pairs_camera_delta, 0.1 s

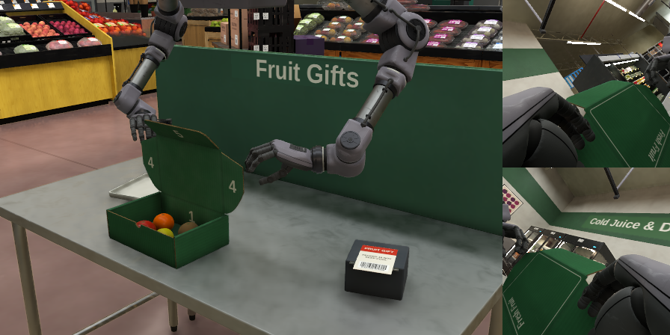R -283 -64 1606, 19 84 -51, 13 -54 -83, 32, tips 15 23 124, 23 70 125, 5 70 125, -13 70 122, -33 71 109. L 15 13 1352, -75 60 29, 65 74 16, 32, tips 15 -24 124, 23 -70 126, 5 -70 125, -13 -70 121, -33 -71 109. Base. Camera 1423, -2 -95 -31

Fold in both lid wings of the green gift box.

R: position x=-14 y=+7 z=-18 rotation rx=+0.0 ry=-0.1 rz=+0.0 grip=-1 thumb thumb_x=+0 thumb_y=+0 thumb_z=+0 index index_x=+0 index_y=+0 index_z=+0 middle middle_x=+0 middle_y=+0 middle_z=+0 ring ring_x=+0 ring_y=+0 ring_z=+0 little little_x=+0 little_y=+0 little_z=+0 | L: position x=-18 y=+5 z=-16 rotation rx=+0.0 ry=+0.1 rz=-0.1 grip=+1 thumb thumb_x=+0 thumb_y=+1 thumb_z=+0 index index_x=+0 index_y=-1 index_z=+0 middle middle_x=+0 middle_y=+0 middle_z=+0 ring ring_x=+0 ring_y=+0 ring_z=+0 little little_x=+0 little_y=+0 little_z=+0 | base forward=+0 left=+0 turn_left=+0.0
